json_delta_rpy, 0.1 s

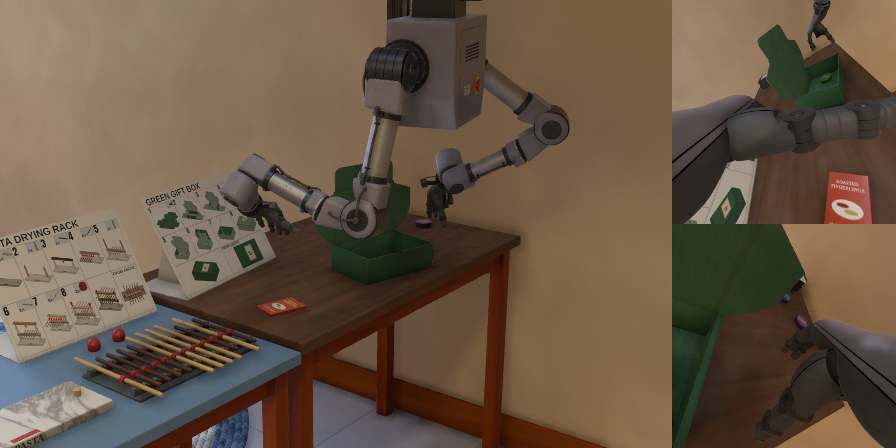R 105 -403 923, -9 -6 -99, 59 -81 0, 94, tips 15 -8 124, 25 101 125, 5 102 125, -11 40 66, -27 38 59. L 380 160 982, -6 -21 -98, -6 98 -21, 93, tips 115 2 63, 26 -106 124, 5 -106 126, -16 -107 122, -39 -101 104. Base. Camera -675 2222 1707, 38 -88 -28, -92 -39 0

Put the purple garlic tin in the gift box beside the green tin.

{"right": {"position": {"x": 2.4, "y": -19.3, "z": -0.6}, "rotation": {"roll": -0.5, "pitch": 0.2, "yaw": -1.8}}, "left": {"grip": 0.96}}
